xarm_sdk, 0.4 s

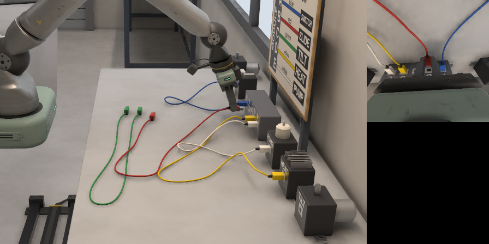R 693 -71 49, 31 -1 -95, 0 100 -1, 16. Base. Camera 410 -1608 643, 8 92 -39, 100 -8 3
arm.set_servo_cartesian([693.1, -70.5, 48.7, -179.6, 17.9, -179.6])
arm.set_gripper_position(122)
base.move(0.0, 0.0, 0.0)

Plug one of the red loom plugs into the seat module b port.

arm.set_servo_cartesian([704.6, -71.2, 48.2, -180.1, 18.0, -179.8])
arm.set_gripper_position(0)
base.move(0.0, -0.1, 0.0)
